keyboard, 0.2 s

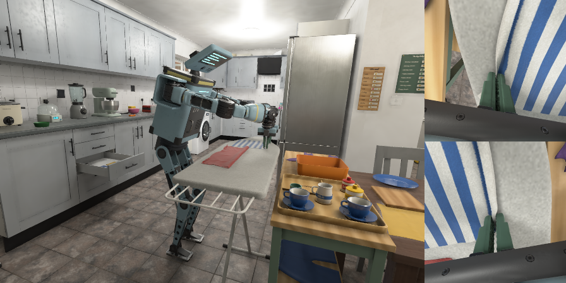R 351 314 1394, -1 100 1, 95 1 -33, 6. L 410 314 1550, -1 100 0, -94 -1 33, 2. Base. Camera 1207, 1 20 98, 100 -3 0

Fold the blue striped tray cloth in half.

R> a12 r21 w5 k1 l2 x2 L> a13 r21 w4 k1 l3
